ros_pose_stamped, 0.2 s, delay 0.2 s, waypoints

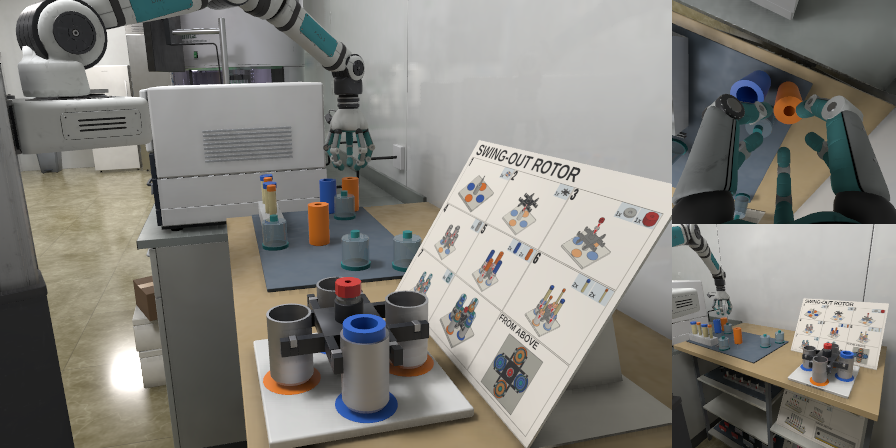R 749 132 143, -1 -1 -100, 58 -81 0, 56, tips 0 -36 146, 34 -11 146, 21 29 146, -21 29 146, -35 -11 146. Base. Camera -87 -1059 376, 53 80 -27, 83 -56 -3
pose: {position: {x: 0.7489, y: 0.1317, z: 0.1434}, orientation: {x: 0.952, y: 0.306, z: -0.007, w: 0.002}}
gripper: {position: 0.0561}
thumb: {thumb_x: 0.0000, thumb_y: -0.0358, thumb_z: 0.1463}
index: {index_x: 0.0343, index_y: -0.0109, index_z: 0.1462}
middle: {middle_x: 0.0215, middle_y: 0.0294, middle_z: 0.1461}
ring: {ring_x: -0.0213, ring_y: 0.0290, ring_z: 0.1464}
little: {little_x: -0.0346, little_y: -0.0110, little_z: 0.1462}
base: {forward: 0.0000, left: 0.0000, turn_left: 0.000}

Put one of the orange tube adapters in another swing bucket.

pose: {position: {x: 0.7562, y: 0.1438, z: 0.1331}, orientation: {x: 0.952, y: 0.307, z: -0.004, w: 0.001}}
gripper: {position: 0.0575}
thumb: {thumb_x: 0.0000, thumb_y: -0.0364, thumb_z: 0.1464}
index: {index_x: 0.0340, index_y: -0.0108, index_z: 0.1461}
middle: {middle_x: 0.0224, middle_y: 0.0301, middle_z: 0.1467}
ring: {ring_x: -0.0213, ring_y: 0.0292, ring_z: 0.1461}
little: {little_x: -0.0351, little_y: -0.0114, little_z: 0.1466}
base: {forward: 0.0001, left: 0.0003, turn_left: 0.000}
